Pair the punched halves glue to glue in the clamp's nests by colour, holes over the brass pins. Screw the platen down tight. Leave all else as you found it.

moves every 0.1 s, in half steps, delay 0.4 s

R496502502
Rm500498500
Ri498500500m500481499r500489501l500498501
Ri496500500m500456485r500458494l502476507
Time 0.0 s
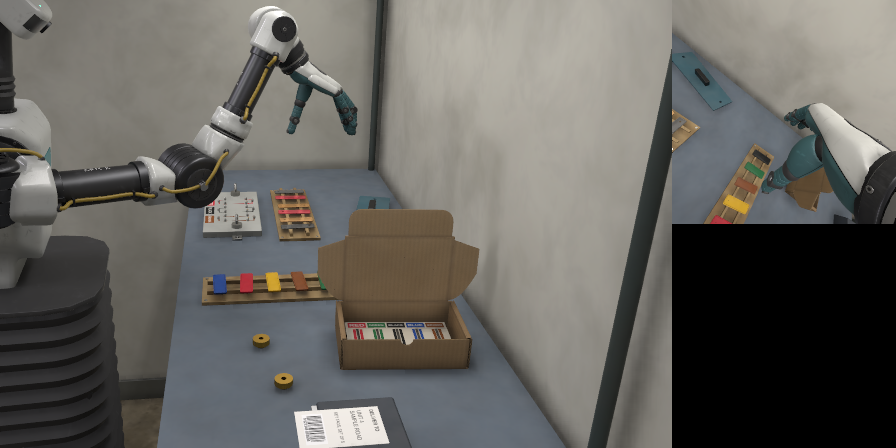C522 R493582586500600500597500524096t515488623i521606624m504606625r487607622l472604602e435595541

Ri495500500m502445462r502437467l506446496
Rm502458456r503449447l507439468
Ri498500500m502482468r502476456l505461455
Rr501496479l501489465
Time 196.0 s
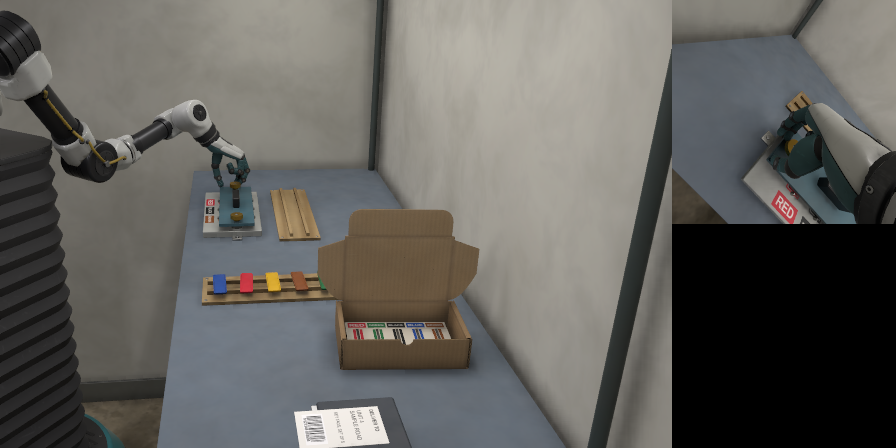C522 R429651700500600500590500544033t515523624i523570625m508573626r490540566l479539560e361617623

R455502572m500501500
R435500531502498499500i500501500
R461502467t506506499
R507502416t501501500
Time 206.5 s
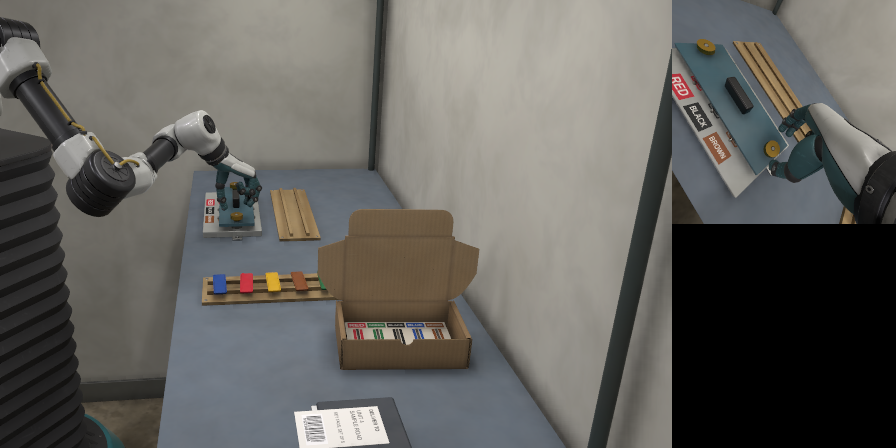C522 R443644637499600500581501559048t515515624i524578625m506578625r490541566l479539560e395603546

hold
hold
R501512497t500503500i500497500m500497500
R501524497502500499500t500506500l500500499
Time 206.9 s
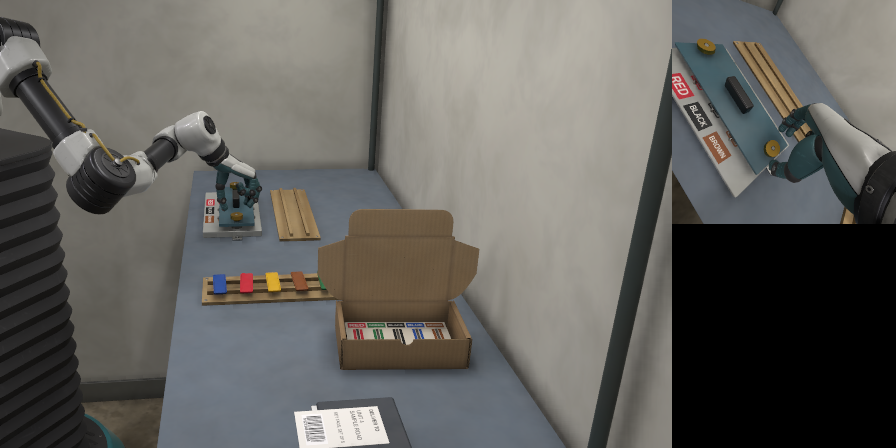C522 R443644638499600500581501559048t515515624i524578625m506578625r490541566l479539560e395602546

R500528496t500503500
R500524496t500511499i500494499m500495499r500500499
R500522496t500499500i500499500m500499500r500499500
R501520497l500500501
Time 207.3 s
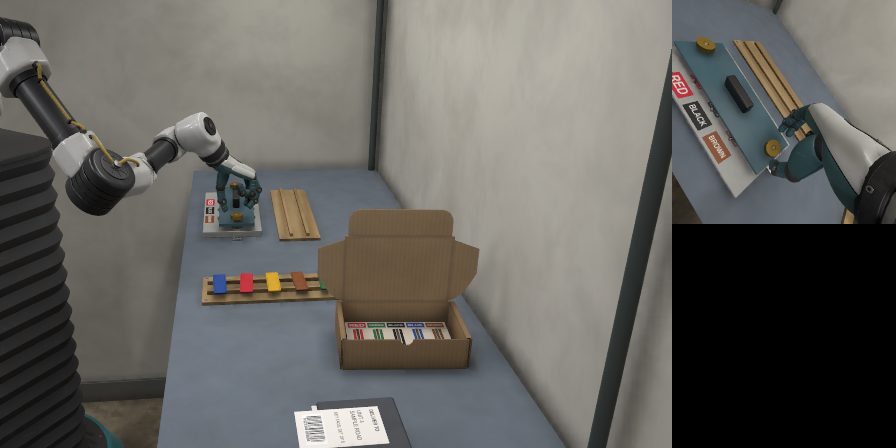C522 R443646638499600500581501559043t515518624i524576625m506576625r490541566l479539560e393605547

R503514496m500502501
hold
R502502495
Rt500506500i500494500m500494500
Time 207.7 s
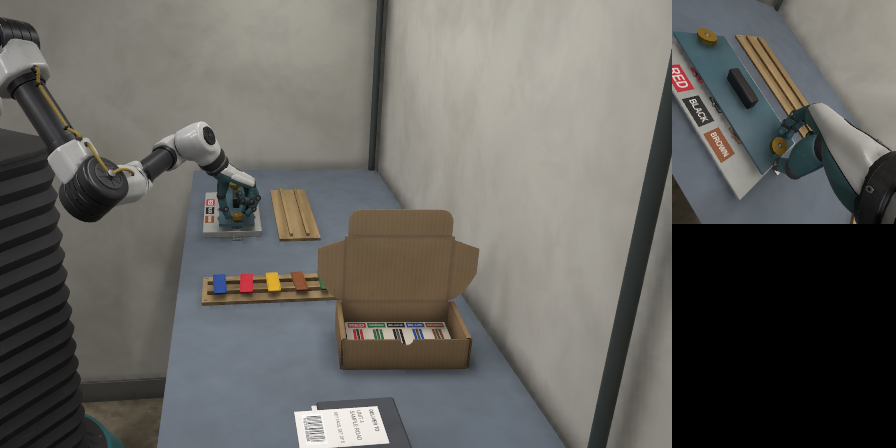C522 R443650638500600500581500559038t515521624i524574625m506574625r490540566l479539559e390608548

Rt500512500i500488500m500488500
Rt500512500m500488500
Rt500507499i500496499m500496499r500501499l500500499
Rt502518494i499493497m500494496r500500498l501500497
Rt503530488i498487495m499488493r500500497
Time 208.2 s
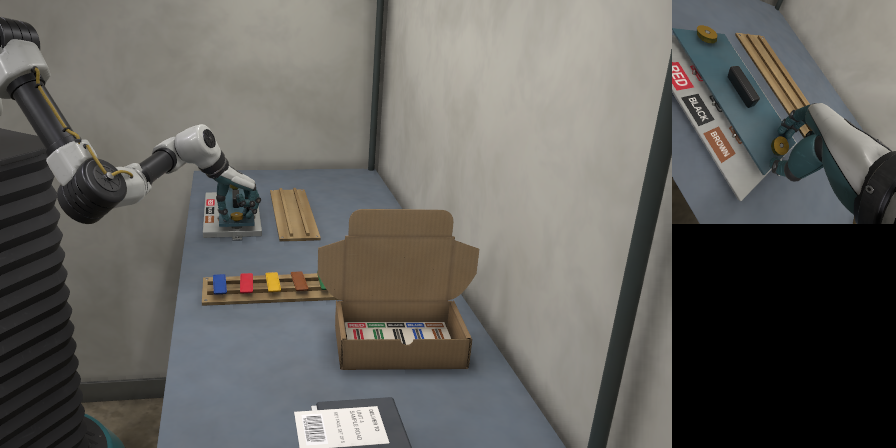C522 R443651638500600500581500559039t515520624i524573625m506574626r490540566l479539560e389608548

R503502496500508500500t503532487i498485495m499486494r500500497
R503500496500540500500t503532487i497483494m499485494r500500497l501500497
R504500498500574500500r500500497
R504500498500596500500r500500497
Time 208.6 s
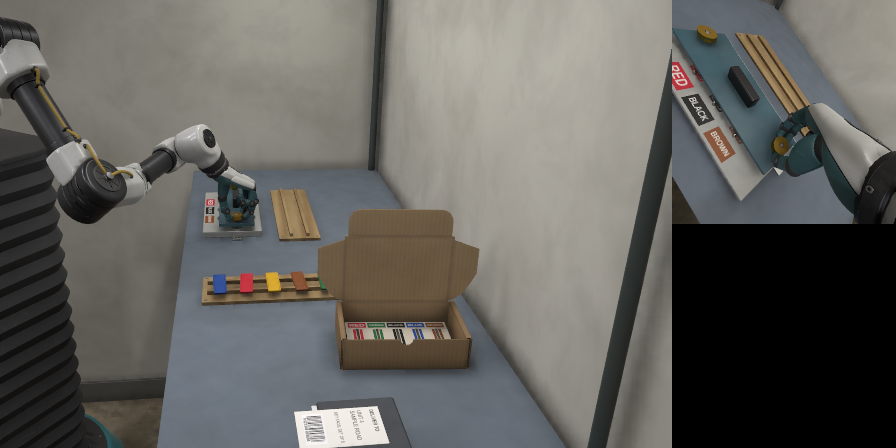C522 R443651638500600500581500559022t516528624i524566625m506565625r490540565l479539558e389609548

R503500496499602498500t508532487i497485495r500500497l500500498
R503500494499602498500t512531488i498487496l500500498
R501500497500596500500t514529489m501489496r500501497l500501498
R499500498500564500500t517526491i498487496m501491497
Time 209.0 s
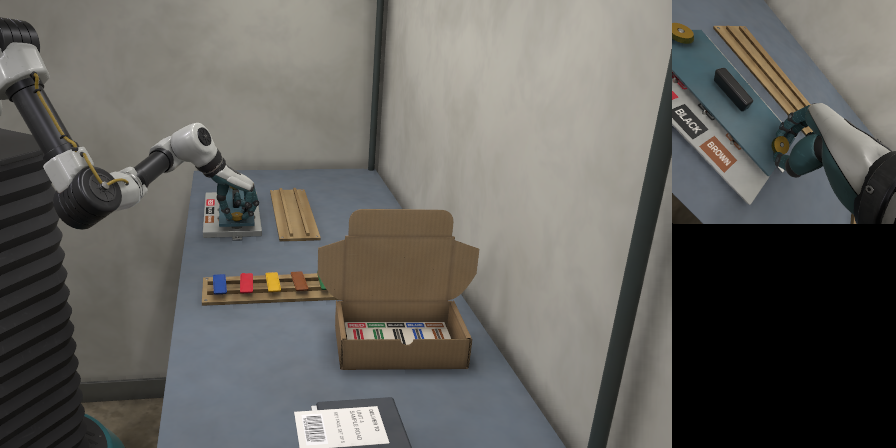C522 R443651638499600501596501530020t510529623i524564624m505565624r490540561l480539555e380620562

R502498504t517522492i497487496m501496499l500501499
Rt518518494i497490497m500497499r499501499l500501499
Rt519515495i497491497m500498499
Rt518513496i498492497m499499499r499501499l500501499
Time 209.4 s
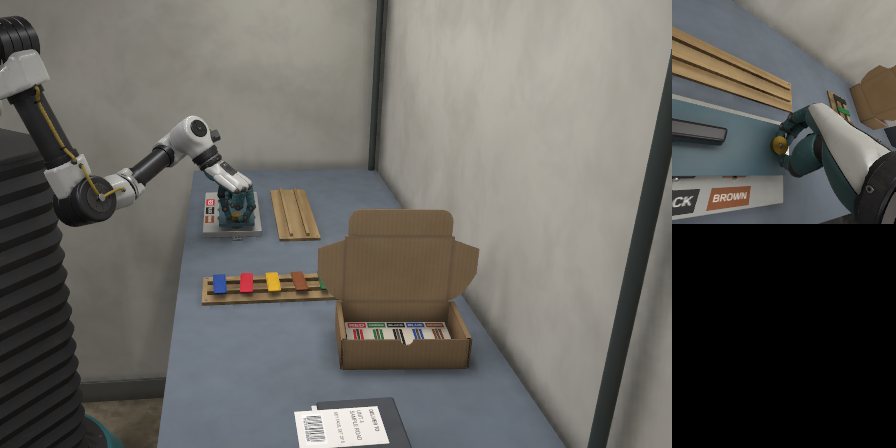C522 R443651637500600500593500464014t506532622i525564625m506560623r491540558l479540553e374624582

Rt509507499i499496499m500499500
Rt499501500i500499500m500499500r501500500l500499500
R505496504t500498500i500502500m501502500l500499501
Rt501496500i500504500m500504500
R503482501t506485501i500515500m500515500r500499502l500500502
